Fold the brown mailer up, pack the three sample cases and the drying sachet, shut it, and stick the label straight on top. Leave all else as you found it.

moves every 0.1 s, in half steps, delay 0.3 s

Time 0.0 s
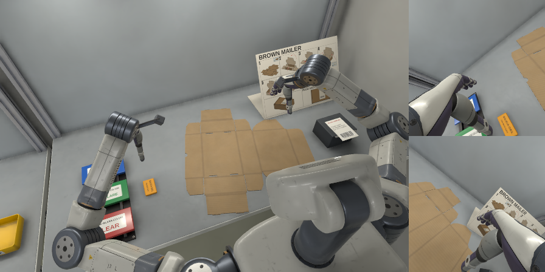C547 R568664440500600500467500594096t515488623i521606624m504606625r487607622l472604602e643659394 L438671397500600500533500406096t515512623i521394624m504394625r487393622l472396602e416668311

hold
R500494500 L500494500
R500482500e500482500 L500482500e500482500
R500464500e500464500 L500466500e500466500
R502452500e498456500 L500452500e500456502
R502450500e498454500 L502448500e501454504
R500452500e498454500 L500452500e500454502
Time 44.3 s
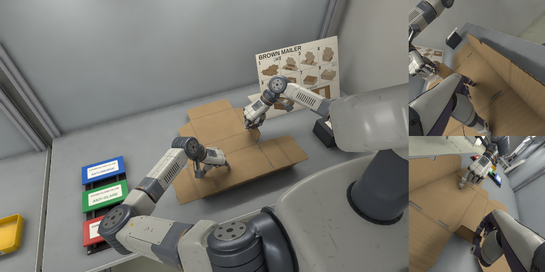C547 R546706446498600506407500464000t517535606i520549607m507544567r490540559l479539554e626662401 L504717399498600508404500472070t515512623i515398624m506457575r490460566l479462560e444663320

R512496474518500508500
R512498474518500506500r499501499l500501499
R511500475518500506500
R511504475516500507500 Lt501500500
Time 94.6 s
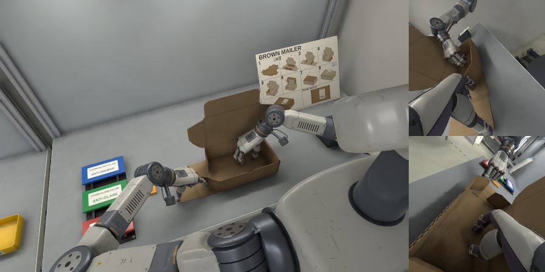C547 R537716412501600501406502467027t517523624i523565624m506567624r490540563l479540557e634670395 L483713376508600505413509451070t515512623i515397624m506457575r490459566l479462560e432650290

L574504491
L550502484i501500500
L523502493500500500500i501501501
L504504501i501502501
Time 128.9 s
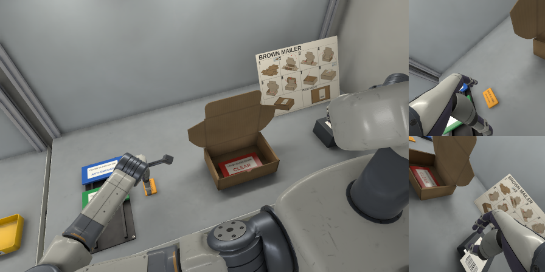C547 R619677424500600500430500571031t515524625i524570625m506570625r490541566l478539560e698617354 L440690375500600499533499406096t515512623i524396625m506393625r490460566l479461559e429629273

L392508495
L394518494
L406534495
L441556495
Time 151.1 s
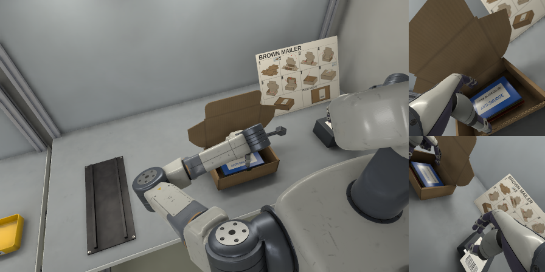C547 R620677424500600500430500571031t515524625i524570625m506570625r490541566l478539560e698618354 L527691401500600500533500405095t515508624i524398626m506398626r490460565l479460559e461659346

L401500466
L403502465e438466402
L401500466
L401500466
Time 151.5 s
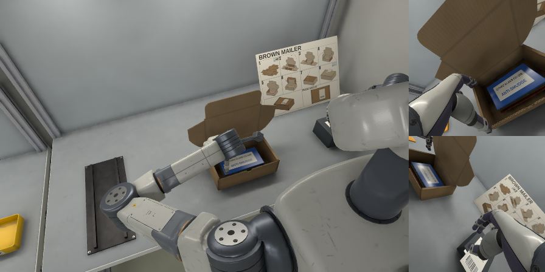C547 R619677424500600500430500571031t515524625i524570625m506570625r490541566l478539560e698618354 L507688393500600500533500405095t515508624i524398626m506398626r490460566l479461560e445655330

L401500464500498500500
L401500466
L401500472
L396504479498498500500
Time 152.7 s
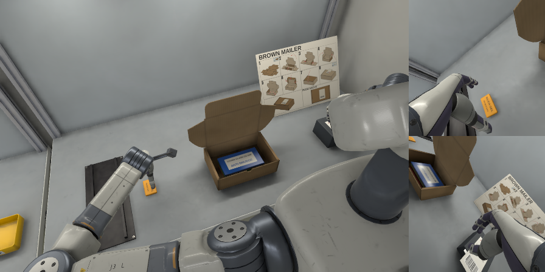C547 R619677424500600500430500571031t515524625i524570625m506570625r490541566l478539560e698618354 L445693383500600499536499407095t515508624i524398626m506398626r490460566l479461560e428635281

L502528500e501508504
Le500502500
L502500500
hold
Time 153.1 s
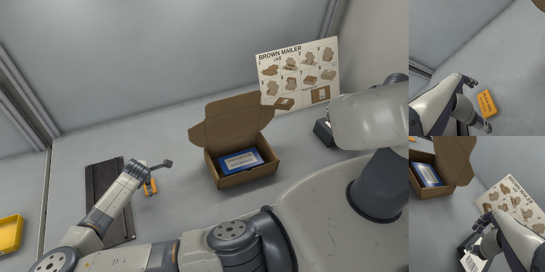C547 R619677424500600500430500571031t515524625i524570625m506570625r490541566l478539560e698618354 L439709384500600498536498407095t515508624i524398626m506398626r490460566l479461560e429638284

hold
L498516500500504500500
L498532500500508500500
L498536500500508500500
L498530500
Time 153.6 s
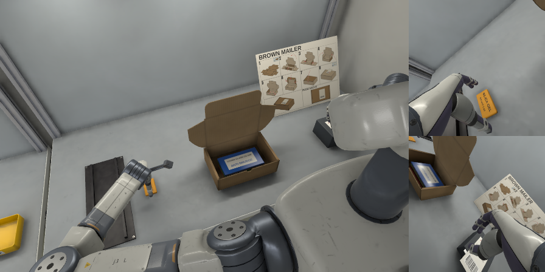C547 R619677424500600500430500571031t515524625i524570625m506570625r490541566l478539560e698618354 L439709384500600499536499407095t515508624i524398626m506398626r490460566l479461560e429639284

L500516500
hold
hold
L500502500
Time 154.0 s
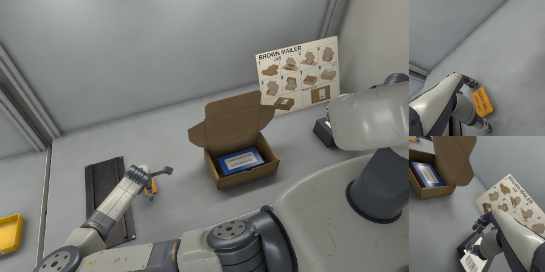C547 R619677424500600500430500571031t515524625i524570625m506570625r490541566l478539560e698618354 L439716384500600499532499405095t515508624i524398626m506398626r490460566l479461560e429641285

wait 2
L500502498
hold
L500502500m501500500
Lm501500499
Lt500494500i500505500m500505500
Lt500488500i500511500m500512500
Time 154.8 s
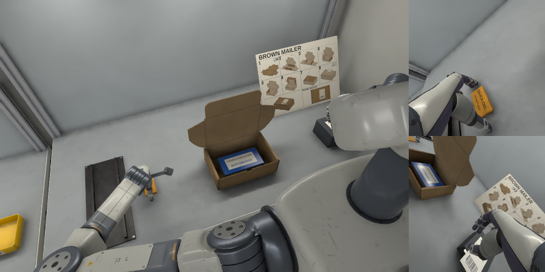C547 R619677424500600500430500571031t515524625i524570625m506570625r490541566l478539560e698618354 L439717384500600499532499405096t515508624i524398626m506397625r490460566l479461560e429641285

Lt500488500i500511500m500513501
Lt500489500i500510500m500513501
Lt500495500i500510500m500512500
Lt500494500i500503500m500511500
Li499499500m500498500
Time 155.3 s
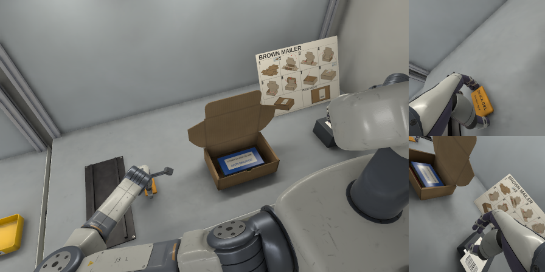C547 R619677424500600500430500571031t515524625i524570625m506570625r490541566l478539560e698618354 L439716384500600499532499405073t515496624i524410626m506406625r490460566l479461560e429641285

Lt501489500i499500500m500497500r500499498l500499498
Lt501486500i499504500m500499500r500500497l501500497
Lt500488500m500502500l501499497
Li500508500m500505500r500500497l501499497
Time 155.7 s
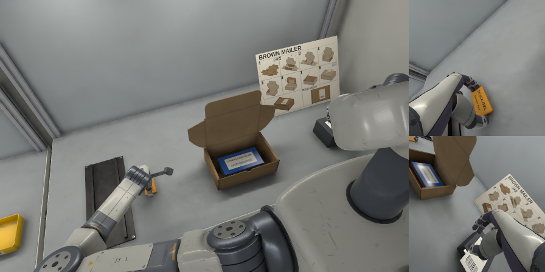C547 R619677424500600500430500571031t515524625i524570625m506570625r490541566l478539560e698618354 L439716384500600499532499405067t515494624i524412626m506412625r490460566l479461560e429641285

Lt500490499r500500497
Lt501490499i500508500m500505500r500500497l500500498
Lr500500497l500500498
hold
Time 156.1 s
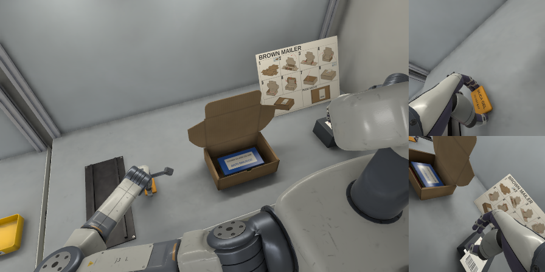C547 R619677424500600500430500571031t515524625i524570625m506570625r490541566l478539560e698618354 L439717384500600499532499405064t515490625i524412626m506411625r490460563l479460556e429641285

Li499507500r500499497l500499498
hold
hold
Lr499499499l500499498
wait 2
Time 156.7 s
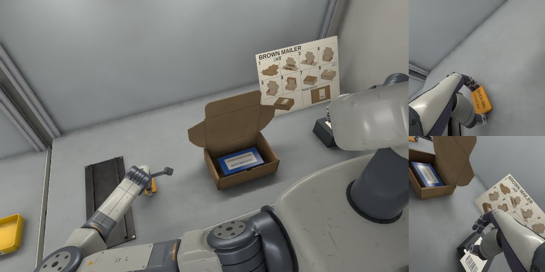C547 R619677424500600500430500571031t515524625i524570625m506570625r490541566l478539560e698618354 L439717384500600499532499405063t515490624i524412626m507412625r490459557l479459552e429641285

Lr500499499
L500498500
L500484500
L500462500
L500434500
L502414501
L512406499
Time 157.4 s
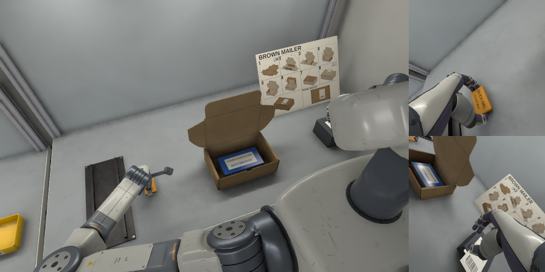C547 R619677424500600500430500571031t515524625i524570625m506570625r490541566l478539560e698618354 L439715384500600499532499405062t515490624i524413626m506412625r490458556l478458551e429641284

L527408494
L556436485
L583462478
L598486481
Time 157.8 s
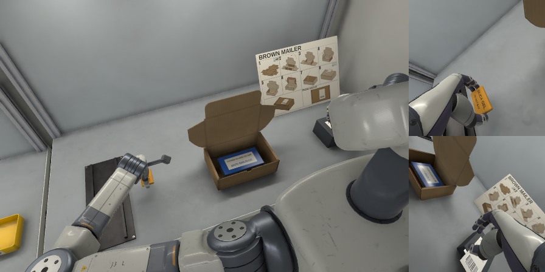C547 R619677424500600500430500571031t515524625i524570625m506570625r490541566l478539560e698618354 L440698384500600499532499405062t515490624i524413626m506412625r490458556l478458551e428635282

L601496491
L602500505e502526559
L601502517
L601502527
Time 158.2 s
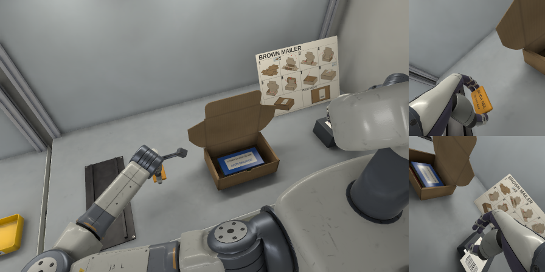C547 R619677424500600500430500571031t515524625i524570625m506570625r490541566l478539560e698618354 L456689380500600499532499405062t515490624i524413626m506412625r490458556l478458551e428634282

L600500532
L599500534
L597500535
L599500534
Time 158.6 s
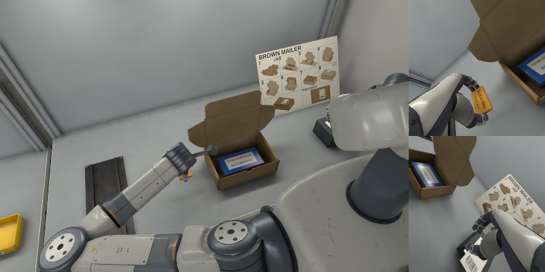C547 R619677424500600500430500571031t515524625i524570625m506570625r490541566l478539560e698618354 L478689383500600499532499405062t515490624i524413626m506412625r490458556l478458551e430642298

L599502534e557528604
L599502534e563520600
L597500535
L597502535
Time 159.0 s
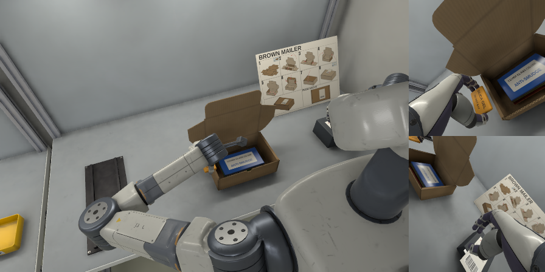C547 R619677424500600500430500571031t515524625i524570625m506570625r490541566l478539560e698618354 L500689390500600499532499405062t515490624i524413626m506412625r490458556l478458551e439652320

L591506536
L563522539
L527536537
L506526523502500500500
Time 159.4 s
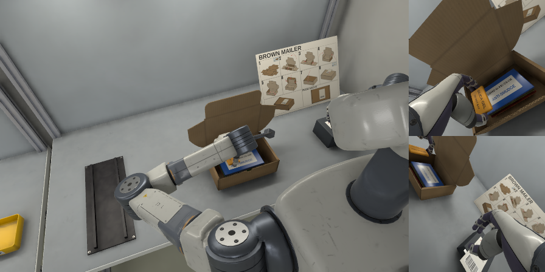C547 R619677424500600500430500571031t515524625i524570625m506570625r490541566l478539560e698618354 L521689397500600499532499405062t515490624i524413626m506412625r490458556l478458551e454657341

L499510506
hold
hold
hold
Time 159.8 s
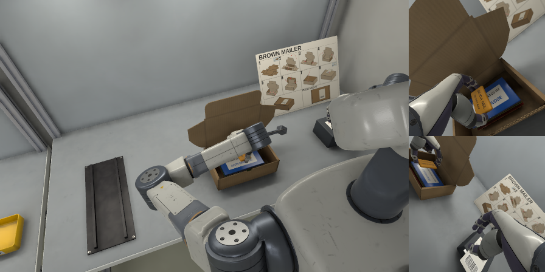C547 R619677424500600500430500571031t515524625i524570625m506570625r490541566l478539560e698618354 L530694404500600498532499405062t515490624i524413626m506412625r490458556l478458551e463660347

hold
L498498500
hold
L500498500
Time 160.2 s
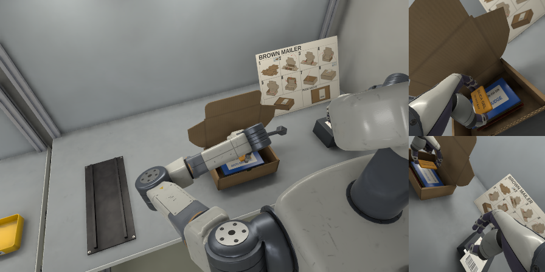C547 R619677424500600500430500571031t515524625i524570625m506570625r490541566l478539560e698618354 L530695405500600499532499405062t515490624i524413626m506412625r490458556l478458551e463660347

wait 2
L497520507t500490499i500507500r500499500e500500498
L495540512
L496548509
L497546505
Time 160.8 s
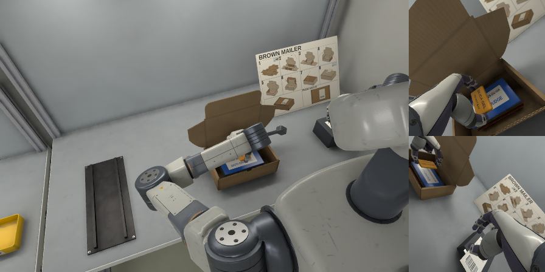C547 R619677424500600500430500571031t515524625i524570625m506570625r490541566l478539560e698618354 L530694405500600499532499405062t515490624i524413626m506412625r490458556l478458551e462660347

L499538502
L500526500
hold
L500504500
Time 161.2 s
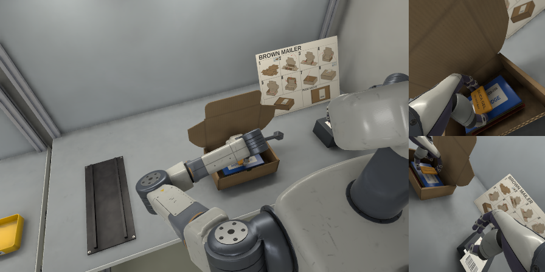C547 R619677424500600500430500571031t515524625i524570625m506570625r490541566l478539560e698618354 L529702406500600499532499405062t515490624i524413625m507412625r490457556l478458551e463663345

hold
hold
R470482503502506501500t500502500 Lt501492500i500505500m500503500
R438462506502512501500t500501500i500499500m500499500 Lt500497500i500502500m500501500
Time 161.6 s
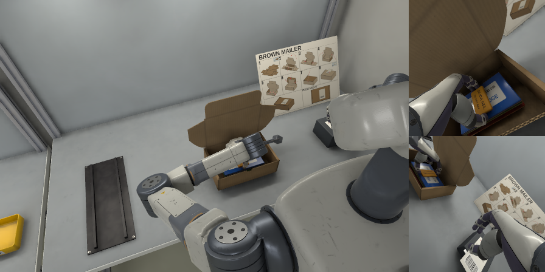C547 R619677424500600500430500571031t515524625i524570625m506570625r490541566l478539560e698618354 L529707406500600499532500405062t514490624i524413625m506412625r490457556l478458551e463664344

R418450511505516503500 Lt500501500i500499500m500499500
R413444512507518503500e455582579 L500496500t500503500i500497500m500497500
R410442511507518503500e435572591 L501468496t500505500i500495500m500495500
R410444509505516503500 L502438489t500509500i500492500m500493500r500502503l500502504
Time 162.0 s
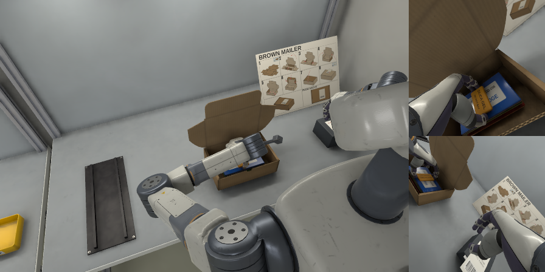C547 R613673425499600501433499574030t515525625i524570625m506570625r490541566l478539560e697623359 L529707406500600500532500405063t514490624i524413625m507412625r490457556l478458551e463664344

R408444510505518505500 L498418474501500496500t500507500i499496500m500497500r500501503l500501503e483468508
R410444509507518503500 L486416460502500491500i499500500r500502507l501502506e467468491
R410442509507516503500 L454434453506500482500t501501500r500500504l501501503e436478447
R407442508507516503500 L421456453510498471500i500501500r500500504l500500502e405486395
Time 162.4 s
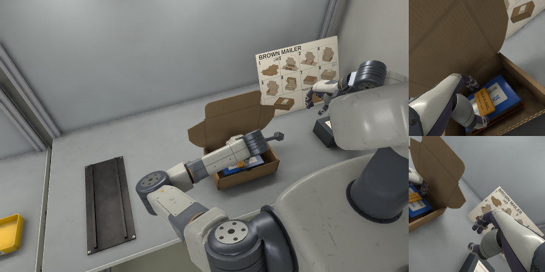C547 R594661428497600506443494582029t515525625i524569625m506569625r490541566l478539560e684639378 L529700405500600499532500405074t514496624i524407626m507407625r490457557l478459551e462662345

R407444508507518503500 L401470456510498465500r500500502l500500502
R407444508505518503500 L400474458512500464500r500500502l500501502
R409450505505516503500 L407478462513500466500r500500502l501501503
R406458502505512503500e398454537 L414482467513500466500r500501501
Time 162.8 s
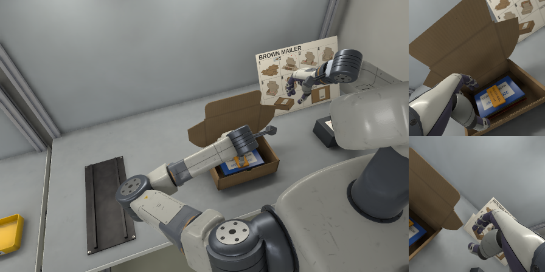C547 R574649430496599511455488588029t515525625i524569625m506569625r490541566l478539560e660643397 L521686396513599504533500405079t515500624i524407626m507406625r490459563l479460556e449657334

R400474495500508500500e408442528 L423486477513500466500r500501501
R396488488498504499500e412438519 L429488486515498466500r500501501
R395498482496502499500e412456511 L435492493515498466500
R396502479494500499500 L439494496515498466500
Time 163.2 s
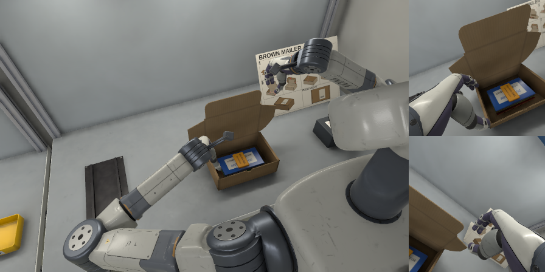C547 R556639432495599515465485592029t515525625i524569625m506569625r490541566l478539560e636636408 L503681389535593512533499406079t515500624i524407626m507406625r490459565l479461559e432649300

R396506479494500499500 L442494497515498466500
R401508480496500499500e412476492 L444494499515496466500
R426526485496500499500e447470494 L451496499513496470500
R456546490e481480496 L459494499511498477500
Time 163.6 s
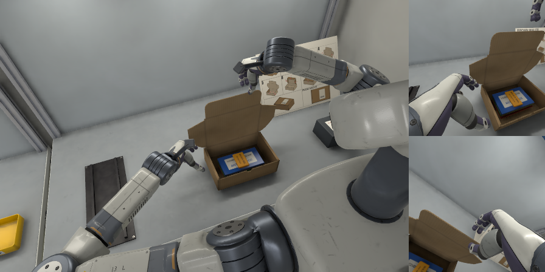C547 R531636428497599511468488594029t515525625i524569625m506569625r490541566l478539560e615626411 L487678387560577522533500406079t515500624i524407626m507406625r490460566l479461560e429637279

R481558496 L476496502507498486500
R498560500e506522501 L494498501
R500542502 L500498500501500498500
R502518500
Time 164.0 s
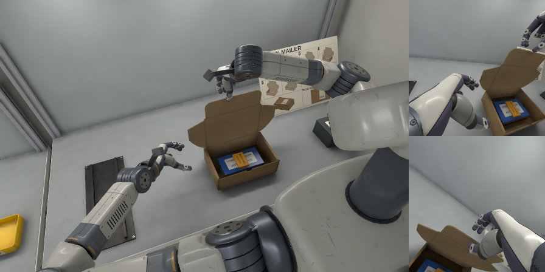C547 R514642425498600508468491594029t515525625i524569625m506569625r490541566l478539560e602621409 L476676387574560530536502407079t515500624i524407626m507406625r490460566l479461560e429632272

hold
hold
hold
hold
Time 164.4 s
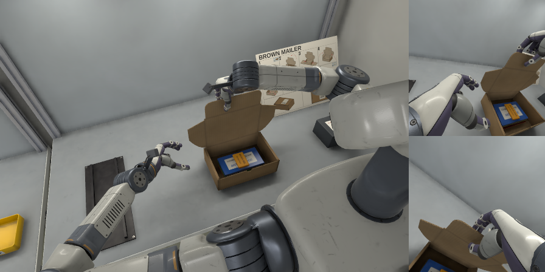C547 R513651425497600508468491594029t515525625i524569625m506569625r490541566l478539560e603625409 L476676387576557531536502407079t515500624i524407626m507406625r490460566l479461560e429632271

R500498502
L502500501
R500498500
L500502500
hold
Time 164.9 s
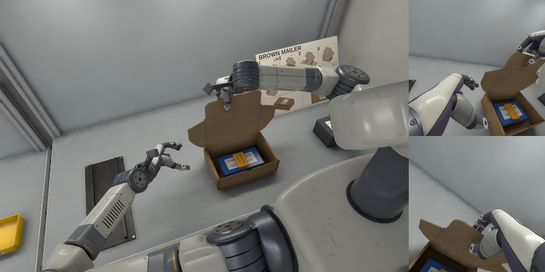C547 R513651425497600508468491594029t515525625i524569625m506569625r490541566l478539560e603625409 L476676387576557531536502407079t515500624i524407626m507406625r490460566l479461560e429632271

L500500500
Rt500506500i500496500m500495500 L496500511500500498500
L486502536501504487500
R500500500t500506500i500496500m500495500 L478502563505506478500
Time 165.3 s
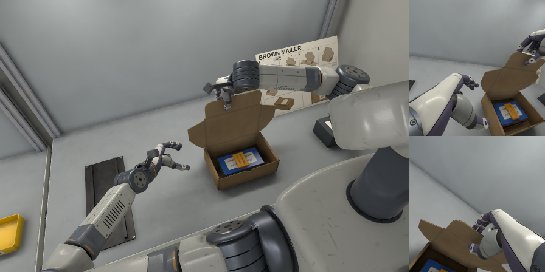C547 R513651425497600508468491594029t515525625i524569625m506569625r490541566l478539560e603625409 L476676387576557531536502407079t515500624i524407626m507406625r490460566l479461560e429632271

R500500502t500505500i500496500m500495500 L474502580506508474500
Rt500505500i500496500m500495500 L469502587506506474500
R502498500t500505500i500496500m500495500 L472502589505506478500
Rt500505500i500496500m500495500 L476500588503504485500
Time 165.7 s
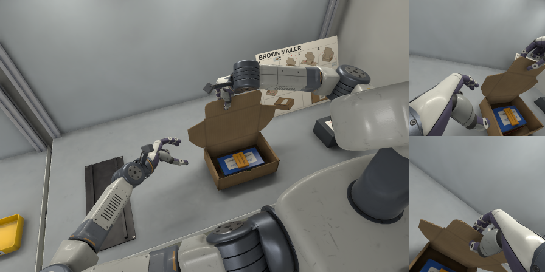C547 R514650424497600508468491594019t515530625i524565625m506564625r490541566l478539560e603625409 L474676394581550530534501406079t515500624i524407626m507406625r490460566l479461560e430640277

R500498500498500500500t500505500i500496500m500495500 L478500589
Rt500505500i500496500m500495500 L489502583
Rt500505500i500495500m500495500 L516500566500498500500
Rt500502499i500495500m500499499 L540500546
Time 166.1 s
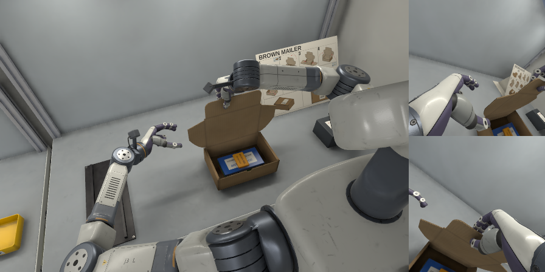C547 R514650424497600508468491594008t515536625i524560625m506558625r490541566l478539560e603624409 L468676413590535527529498404079t515500624i524407626m507406625r490460566l479461560e434656295

Rt500501499i500495500m500500499 L552500527e504498524
R501502498504500501500t500505499i500498500m500497499 L547498516
R503500493513500503500t501514496i499496498m500493498r500500498l501501498 L524500507
R504502489520500506500t502522491i498493496m499490495r500500497
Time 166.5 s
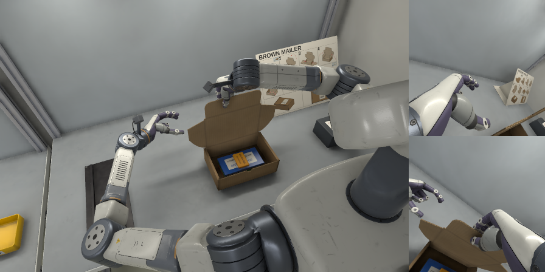C547 R514650425497600507468492594001t515539625i524555626m506554626r490541566l478539560e603624409 L471676428590534527529498404079t515500624i524407626m507406625r490460566l479461560e439660310

R503502487525500509500t502525489i497490495m499488493l501500497
R505502486525500511500t502523490m499487493r500500497l501500497
R505502488525500511500i497489495r500500497
R505504486527500508500l500500498
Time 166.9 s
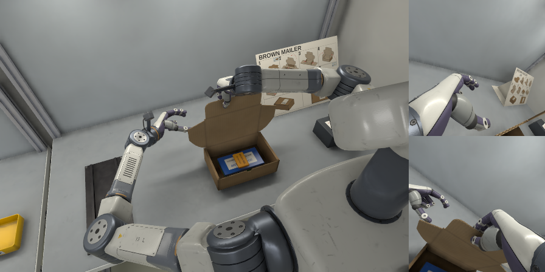C547 R514650424495599516468483593000t515541625i524554625m506554626r490541565l479539558e604625410 L477676430590535527530498405079t515500624i524407626m507406625r490460566l479461560e439659312

R505506485527500508500r499500497l500500498e504498501
R505508485525500509500
R505508486523500509500r500500497l500501498
R504508489518500506500
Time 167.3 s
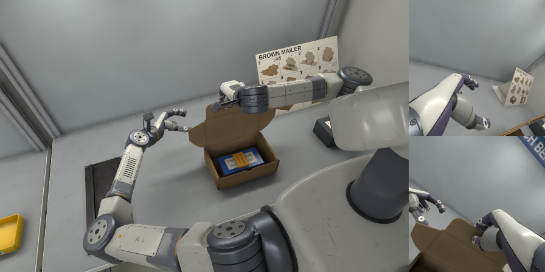C547 R515650422489594532470466589000t515542624i524555625m506554626r491540562l480539555e606627410 L477676430590535527530498405079t515500624i524407626m507406625r490460566l479461560e439659312

R501506496509500502500
R500506500t503521491i497488495r500501498l500501498
R500506500500500500500
hold
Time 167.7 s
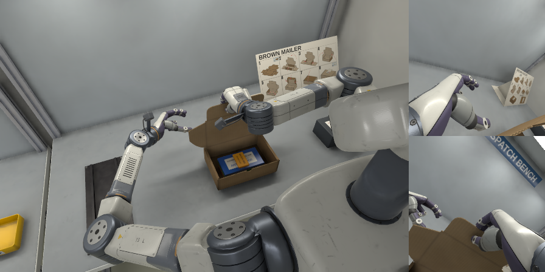C547 R516651419483585550473447580000t515542624i524555625m506555626r490540558l479540553e607627410 L477676430590535527530498405079t515500624i524407626m507406625r490460566l479461560e439659312

Rr499501499l500501499
R499504502 L501500496t500494500i500504500m500505500
L503500485
L504502474t500494500i500504500m500505500
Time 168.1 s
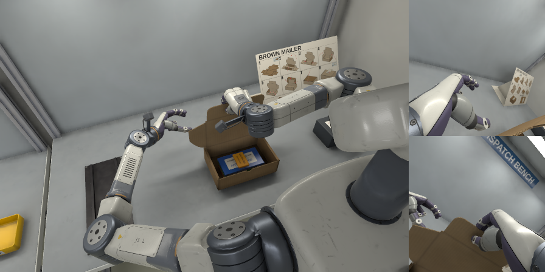C547 R516651419482584551473446580000t515542624i523555625m506555626r490541557l478541551e607627410 L477676430590535527530498405079t515500624i524407626m507406625r490460566l479461560e439659312

L509502461502498500500t500495500i500504500m500505500
L518500453502494500500t500495500i500504500m500505500
L528498454502492501500t500495500i500504500m500505500
L538498460504492501500t500495500i500504500m500505500
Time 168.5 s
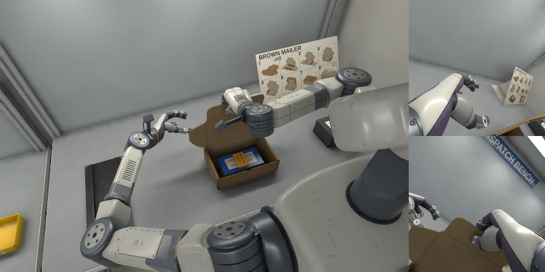C547 R516651419483584551473446580000t515542624i523555625m506555626r490542556l478542550e607627410 L477676427590535527530498405069t515495624i524411626m507411625r490460566l479461560e438659308

L544500469504492501500t501496500i500505500m500505500
L544500477502492501500t501497500i500505500m500505500e485462487
Rm499485492r500501500 L537500489502494500500t501497500i500505500m500505500e486460501
L530500497502496500500t501498501i500505500m500505500e490466511
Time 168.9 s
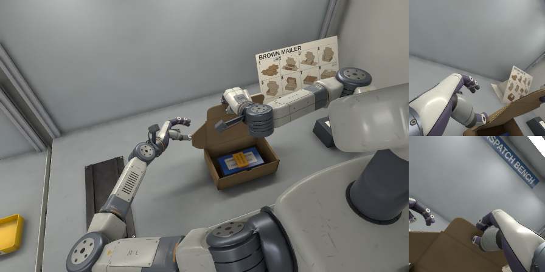C547 R516651419483584551473446580000t515542624i523555625m506555626r490542556l478542550e607627410 L482676418588534533535501406055t514486624i524415626m507417625r490460566l479461560e434656298

L530500503500496500500t501498501i500505500m500505500e488450526
L525500502500496500500t502498501i500505500m500505500e485430534
L523500503t502496500i500505500m500505500e490432537
L525502509500500500500t502496500i500505500m500505500e497452538
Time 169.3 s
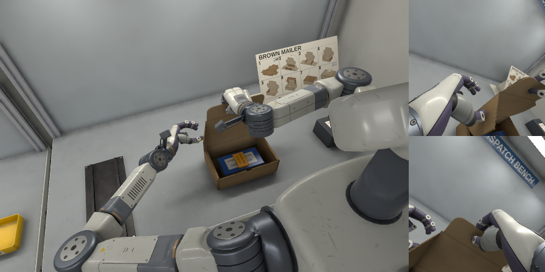C547 R516651419483584551473446580000t515542624i523555625m506555626r490542556l478542550e607627410 L489676414586534538539502408044t514481624i524421626m506422625r490460566l479461560e432649297

R500508498504500501500 L527502510t502496500i500505500m500505500e500468535
R501510496511500504500 L523502511498502500500t502497500i500506500m500505500e503480530
R503510495514500505500 L517502512t502497500i500506500m500505500e504488526
R503512495514500505500 L515502513500502500500t502502500i500506500m500505500e503490522
